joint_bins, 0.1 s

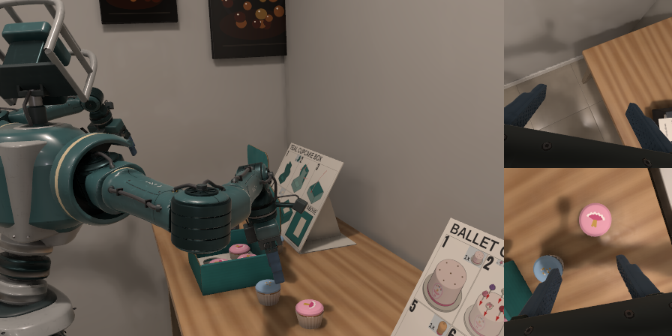R joints 106 98 -111 130 75 -85 74, 320 -418 124, 14 -12 -98, -65 -76 0, 76. L joints 136 77 -114 125 83 -92 69, 419 363 298, 44 19 -88, 42 -91 1, 110. Torso joints 381. Base. Camera -379 -1047 557, 70 68 -21, 69 -72 -5

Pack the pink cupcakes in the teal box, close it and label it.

127 131 129 125 128 128 122 176 128 128 128 128 128 128 128 255 128 128 128 128
